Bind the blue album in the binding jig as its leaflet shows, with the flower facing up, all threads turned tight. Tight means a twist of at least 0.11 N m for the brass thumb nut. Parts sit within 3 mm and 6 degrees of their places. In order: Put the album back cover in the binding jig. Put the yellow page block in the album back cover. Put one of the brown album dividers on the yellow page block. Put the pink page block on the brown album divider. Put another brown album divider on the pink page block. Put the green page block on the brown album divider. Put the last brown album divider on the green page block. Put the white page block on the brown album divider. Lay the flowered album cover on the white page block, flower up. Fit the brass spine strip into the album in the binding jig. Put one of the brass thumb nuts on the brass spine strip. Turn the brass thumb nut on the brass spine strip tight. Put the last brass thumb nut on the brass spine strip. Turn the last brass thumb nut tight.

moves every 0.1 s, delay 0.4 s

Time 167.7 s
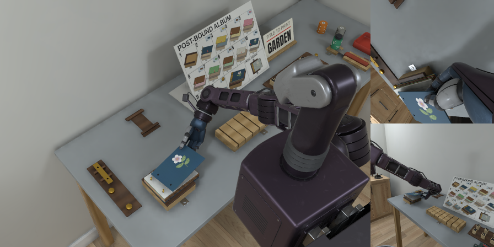C551 R492754430449500414495600502000t511534604i515545605m502542604r490540600l477541592e559699424

R499504496i499486494m502488493r501499500
R499502496i498485493m503487492
R499502496
R499502497i497486493m501488494r500497498
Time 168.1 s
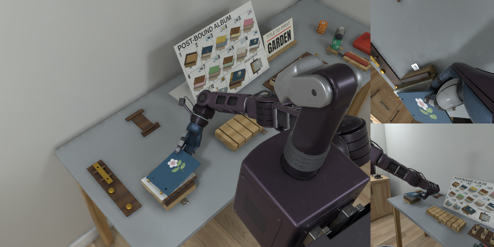C551 R490756427449500414495600502000t511534604i518545605m502542604r490541600l477541592e557700423

R499502498501500499500
R498497499503500496500t502527486i498487494m501490495
R498491498506500494500i501490496m499492496
R498489497507500493500i502491496m500491495
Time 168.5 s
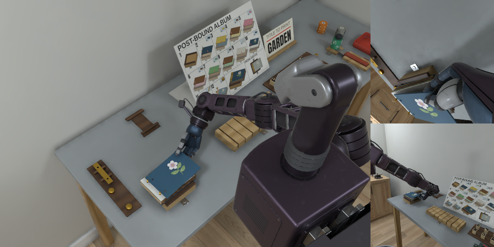C551 R490758426449500414495600502000t511533604i519544605m503542604r490542601l477541592e557701422

R499490497506500493500i502489495m503487491r500499499
R498493498i500487494m501488493
Rm500489494
R499499498
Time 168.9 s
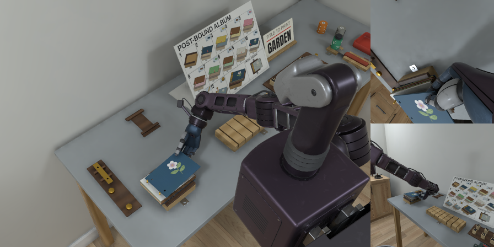C551 R490756426450507414501600508000t510534604i516545605m502543605r490541600l477541592e561698425

Rt503527486i502490495m499493496
Ri501492496m497496498l501499499
hold
R500498499498500503500i499488495m499491496l500498499
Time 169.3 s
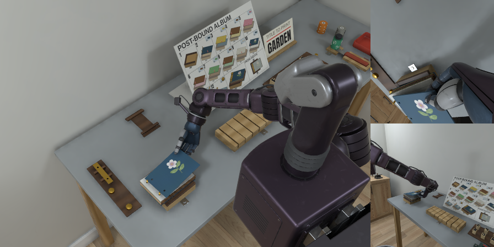C551 R489754426450513414506599512000t510533604i515543604m507542605r489542600l477541592e562696427

R500497499495500506500t503525487m500488493
R501497500494500507500
R503497501494500507500i502488495m499489494
R508497505496500505500t503526487i502490496m498492497l501500500
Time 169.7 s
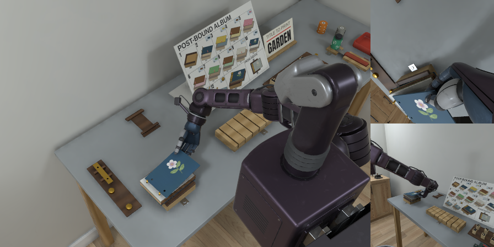C551 R489754426450513414505599511000t510535604i516546605m504544606r489543600l477541592e563697427

R512499510m499491496
R515501513501499501500t504526487i501488495m501487493
R515502512503498501500i500487494m500488493l500499500e501494504
R513504511505497501500m499490495e500493505
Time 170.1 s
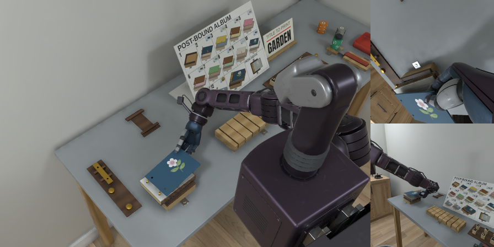C551 R490752427450501414496600503000t510534604i515545605m504543605r489542600l477540591e562699425

R511505509506497500500i499487494m498492496
R506504505505497500500
Ri497486493m500489493l501500500
hold
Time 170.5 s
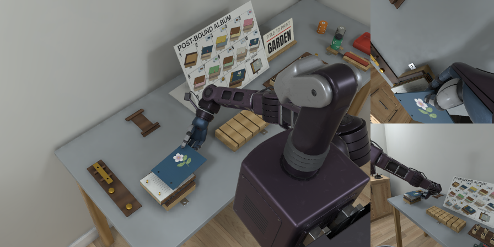C551 R496753432451501413494600505000t512534604i518545605m507543605r489542600l477540592e563697427

Ri496486493m501487492
R500498498t501528486i494486493m503486492
R498494498498501497500
R495490497497502494500i498488494m501490494l499500500
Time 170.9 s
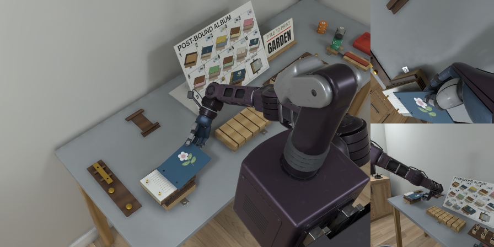C551 R499755434454506411493599510000t513533604i522543605m502543605r489542600l478540592e563696427

R490490492497502494500t501528485i500489495m501490493r500501501
R487493487m501489492
R485496485499500499500
R485497485t500526486i502488495m501489493
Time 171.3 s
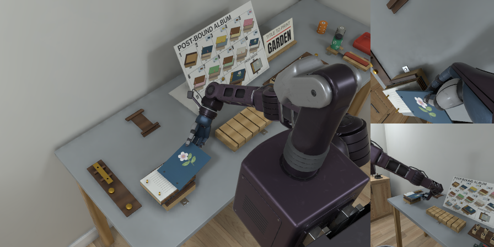C551 R498753434453506412496600509000t513533604i516544605m503541604r490541599l478540592e563695428

R490498490t499526486m500491495
hold
hold
Rt498525486
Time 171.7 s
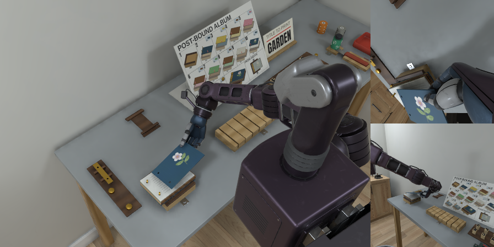C551 R493751429453506412501600506000t514535604i514545605m504542604r490542600l477540592e562695427

R500499498
R499499498502500503500
R499500498504499506500
R500500499505499507500t497525486i502487494m500490494
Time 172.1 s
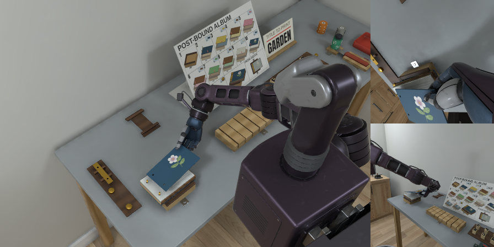C551 R491751428453506412500600506000t513535604i515546605m504543605r490542600l477540592e561695427

R500500498505499508500
R499500498505499508500
R499500499505498508500
R499499499504498507500t496524487i500486494r501498499
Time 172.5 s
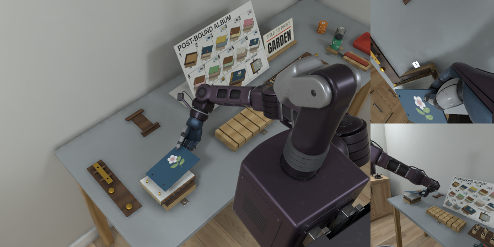C551 R491751428453506412495599510000t513535604i515546605m504543605r490542600l477540592e564696428

R500500498504499506500
R500500498502500504500
hold
hold
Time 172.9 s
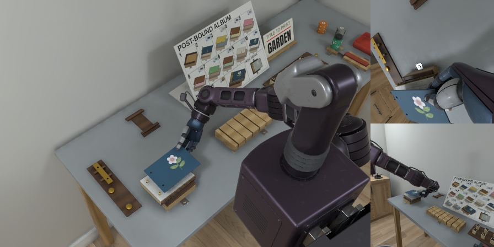C551 R491751428454507411483597517000t513535604i517546605m505544605r490542600l477540592e567697428

hold
R499499498499500498500
R498500497498499496500
R497500497498499494500
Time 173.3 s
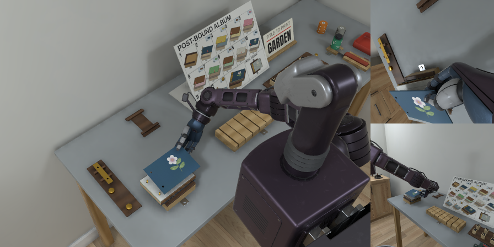C551 R491751428454507411479596519000t512534604i520545605m505543605r490543601l477540592e568698427

R496500497498499494500
R497500496498500494500t498526486i497486493
R497500496497500494500
R497500496497499494500i498487494m500490494
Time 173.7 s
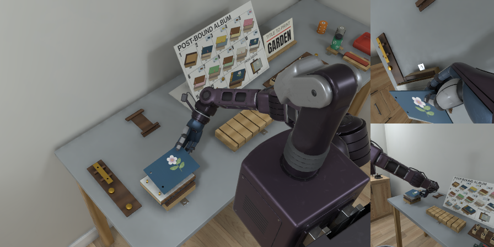C551 R491751427455507411482597517000t512534604i520545605m505543605r490543601l477540592e566697427

R497500497498499495500t499525487i502489496m500489494
R497500497498499495500i503490496m499490495
R498500497498500495500
R498500497499500497500i501488495m502486492
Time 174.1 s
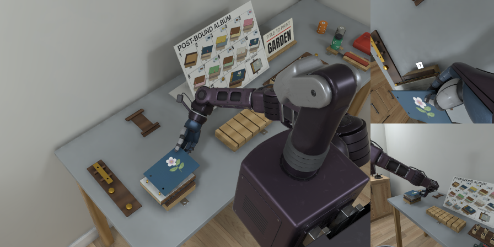C551 R489751426456508411491599513000t511534604i514545604m504543605r490542600l477540592e562696427

Ri499487494m503485491
hold
Rt500526487m501488493
hold
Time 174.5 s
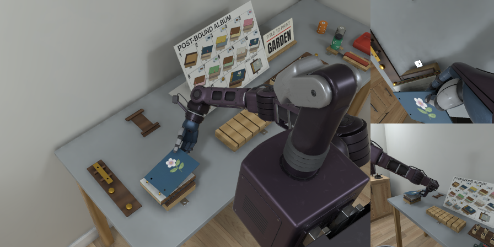C551 R488752425457508410498599510000t510534604i518545605m502543605r490542600l477540592e558696426

R498500498500501502500t501526487i502489496
R496501497501503504500m500490494
R496502496501503504500
R497502496501502503500i499487494
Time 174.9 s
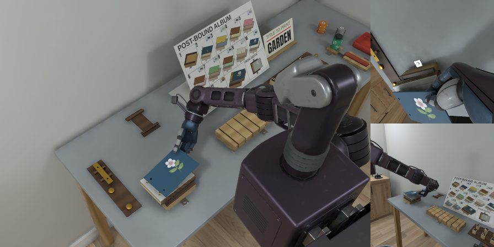C551 R488752425457508410498599510000t510534604i515545605m504543605r490542600l477540592e558696426

R497501497
R498502498
R498502498m501488493r500498499
R499502498
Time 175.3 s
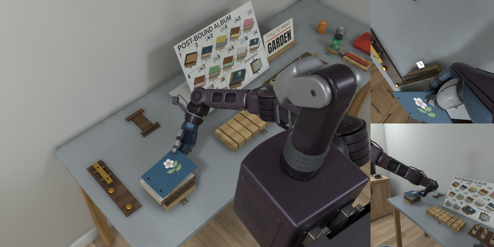C551 R487752425454507411494599511000t511534604i518545605m504543605r490542600l477540592e560697426

hold
Rt501526486m502487492
hold
hold
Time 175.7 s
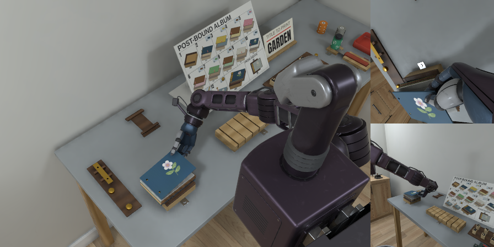C551 R486753424454507412493599512000t511534604i517545605m503543605r490542600l477540592e559698425

R499500498501501498500t502526486m501488493e501495503
R500501498503501497500
R501501500502501497500m501489494
R503500502501501498500
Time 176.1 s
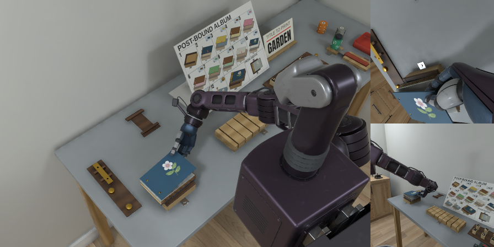C551 R486754424454507412493599512000t511534604i517545605m503543605r490542600l477540592e559698425

R505500503
R506500504t502526487m503486491
R506500504
R506500504500501500500
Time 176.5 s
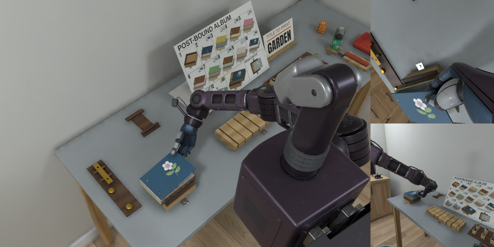C551 R486754424453510412496599514000t511534604i517545605m502543605r490542600l477540592e560696426

R506500503m501489494
R505500503
R503500502
hold
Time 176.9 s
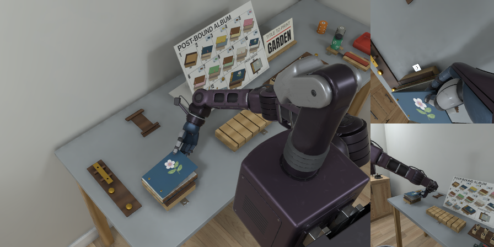C551 R489754426453511413497599514000t512534604i517545605m504543605r490542600l477540592e562696427

Rm501488493
hold
hold
R500499499501500500500m499492495
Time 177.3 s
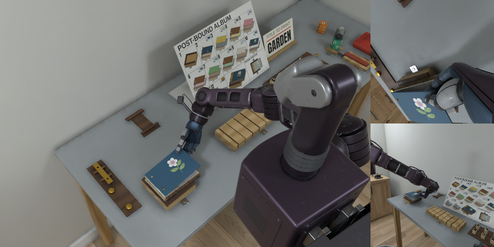C551 R491755428452511413497599514000t512534604i517545605m503543605r490542600l477540592e563696427

R499499498501500501500m498493496
R499499498501499501500
R499499498502499500500m500489494
R499500498m502487493
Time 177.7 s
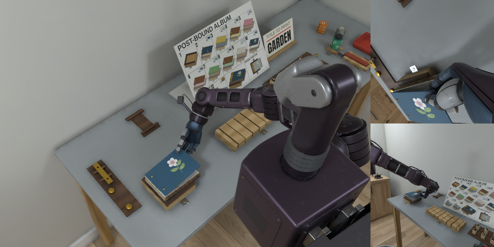C551 R491755428452511413497599514000t512534604i517545605m506543605r490542600l477540592e563696427

R499502498501500499500m501489494
R499501498501500499500t502526487m498492496
R499500498m502488493
Rm503486491r500499499
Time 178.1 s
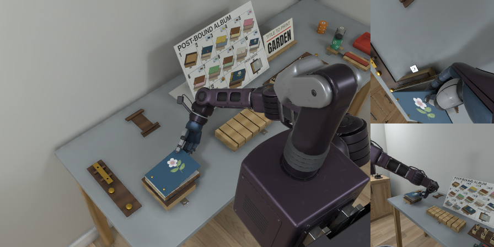C551 R490754428453513413497599516000t512534604i517545605m505543605r490542600l477540592e564696428

hold
Rm502488493
Rm500490494
hold
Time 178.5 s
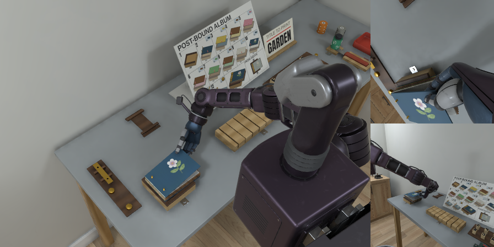C551 R490755427453514413497598517000t511534604i517545605m502543605r490542600l477540592e563696428

R499499498
Rm497496498
hold
Rm497494497
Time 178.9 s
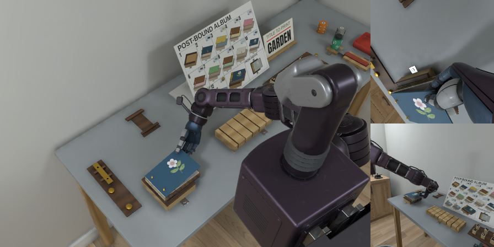C551 R490755427453514413497598517000t512534604i517545605m506543605r490542600l477540592e563696427

Rm499490495r500499500l503499499
Rm500488494
R501500499
R502500500
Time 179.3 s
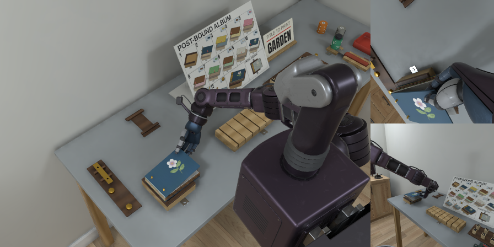C551 R490755427453514413497598517000t512535604i517546605m505544605r490542600l477540592e563696428

R503499501t502525487m501487493l499500500
R503499502501501499500
R503499502
R503499501501500499500m499490495l499501500
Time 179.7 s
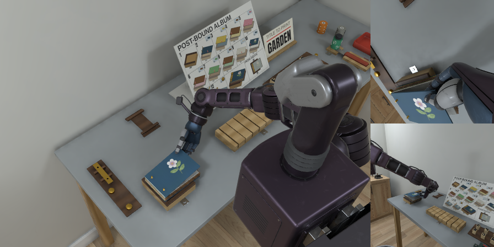C551 R490755427453514413497598517000t512535604i517546605m503543605r490542600l479539591e564696428

R502498500502500498500
R501498500502500498500
Rm503485491r500498499
hold
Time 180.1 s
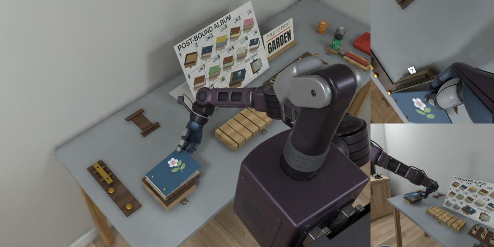C551 R491755428452515413498598518000t512535604i517545605m505543606r490542600l478539591e565695428

hold
R499499498502499500500m501488492
R498499498504499500500
R498499498504499500500m500489494r500499500
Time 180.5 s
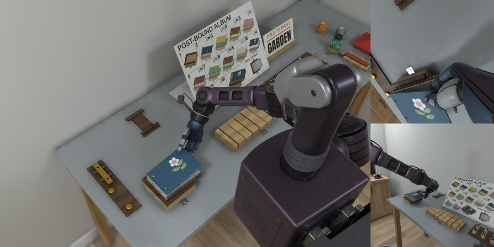C551 R492755428453518414500598520000t512535604i517546605m502543605r490542600l477540591e565694429

R499499499502499500500m499491495
R500500500501499500500m498492496
R501500500501499500500
R501500500t501525487m501488493
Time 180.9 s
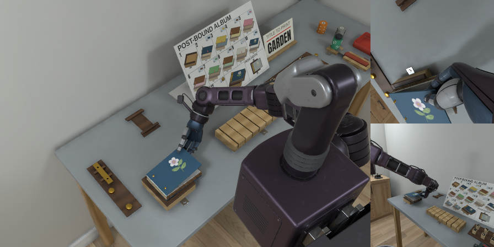C551 R492755428453520414500597523000t513534604i517545605m505543605r489542600l477540591e566694429

Rm501487492
Rm502486491
hold
Rm500489494r501498499
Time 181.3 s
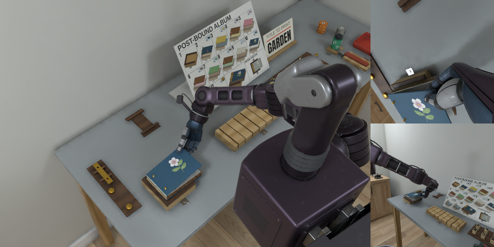C551 R492755429455522414499597525000t512535604i517546605m503543606r489542601l477540591e566693429

hold
R500499500
hold
R500499500
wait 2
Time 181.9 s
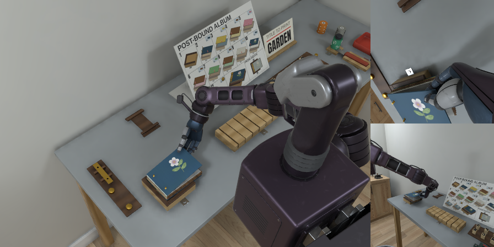C551 R492755429455522414499597525000t512535604i517545605m504543606r490542601l477540591e566693429

R500501498
R500502498499500500500
R499502497
R498500497
R497500497
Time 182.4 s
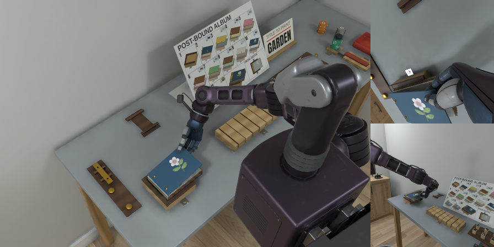C551 R492755429455522414500597525000t512535604i517545605m505543606r490542601l477540591e566693429

R497499496
hold
hold
hold
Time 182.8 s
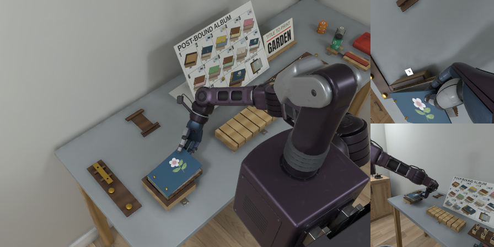C551 R492755429455521413500597524000t512535604i517545605m505543606r490542600l477540591e565694429

R500498499t500513495i500493497m500494497r500499499
R500497499t499500500i500499500m500499500r500499500
R499496498t500498500i500502500m500502500r500502500l500502500
R500496499t500496500i500504500m500504500r500505500l499504500
R503498502t500494500i500507500m500510500r500508501l499512501
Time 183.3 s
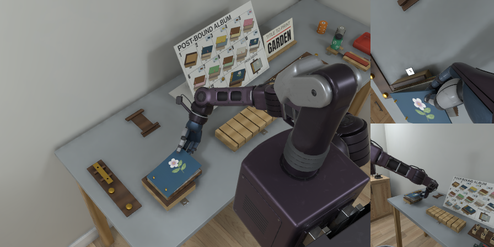C551 R491755428455521413500597524000t512535604i517545605m505543606r490542600l477540591e565694429

R507501505t500494500i500507500m499508500r500508501
R510503507t500496500i500503500m499505499r500506501l500508500
R512503509t500499500r500503501l501504500
R515503512m500499500r500502501
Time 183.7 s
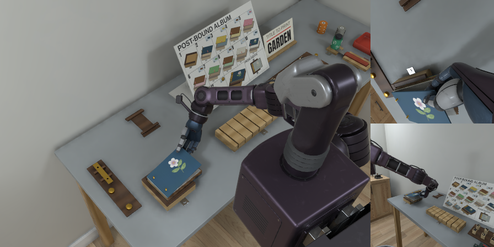C551 R491754428455521413499597524004t512531604i518548605m505546606r490545600l477543591e566693429

R518500513t500494500i500505500m500505500r500507501l500507500
R516488512t500487500i500513500m500513500r500513500l500512500
R513474510t500487500i500512500r500513500l500511500e517482511
R510462508l500509500
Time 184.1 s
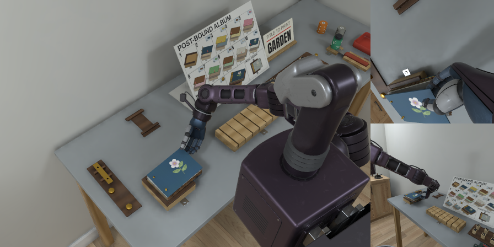C551 R496755432455521413499597524014t512526604i518553605m504553605r490552602l477553592e568694429

R508457506
R505462504
R504471503
R502484501
